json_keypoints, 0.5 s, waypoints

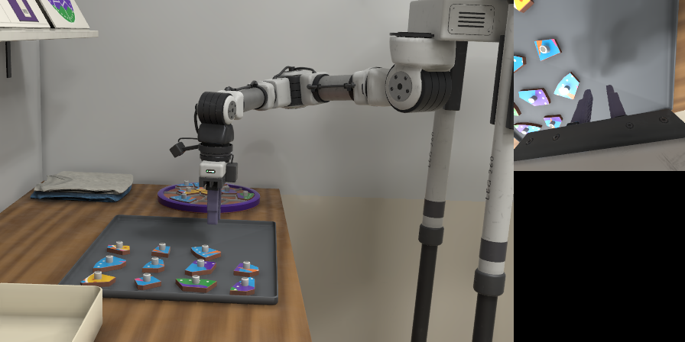R 653 4 806, 0 0 -100, -21 -98 1, 26. Base. Camera 730 1363 1184, -12 -97 -20, -99 11 4
{"arm": {"points": [653.7, 5.0, 925.8, 658.2, 27.1, 805.7, 648.6, -18.3, 805.9]}, "base": [0.0, 0.0, 0.000]}

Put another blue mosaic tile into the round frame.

{"arm": {"points": [673.3, 74.2, 908.3, 674.5, 97.1, 788.3, 672.1, 50.7, 788.4]}}
